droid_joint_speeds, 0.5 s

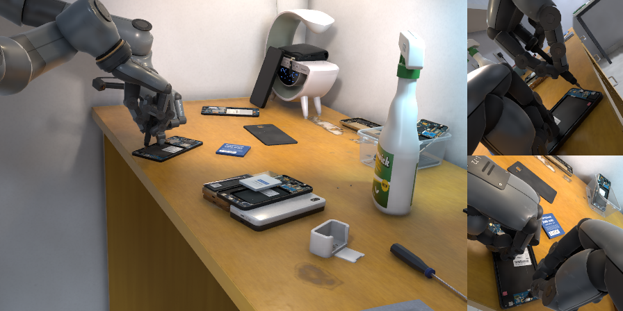R joints 10 23 -51 102 -14 -78 76, 495 -87 61, 1 1 -100, 95 -30 0, 0, tips 21 40 122, 24 52 123, 6 56 124, -14 43 56. L joints 37 11 -35 49 101 -60 -93, 547 -53 16, 0 -47 -88, 1 88 -47, 0, tips 24 -44 81, 23 -40 120, 6 -44 75, -13 -40 67. Torso joints 722. Base. Camera 20 -1060 377, 54 78 -32, 83 -56 4

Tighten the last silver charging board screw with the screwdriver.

[0.01, -0.02, 0.00, -0.02, -0.02, -0.03, 0.04, 1.00, 0.000, 0.000, 0.000, 0.000, 0.000, 0.000, 0.000, 0.000, 0.000, 0.000, 0.000, 0.000, 0.01, -0.01, 0.00, -0.02, 0.00, 0.00, -0.01, 1.00, 0.000, 0.000, 0.000, 0.000, 0.005, -0.002, 0.000, 0.000, 0.000, 0.000, 0.000, 0.000, 0.000, 0.000, 0.000, 0.000]
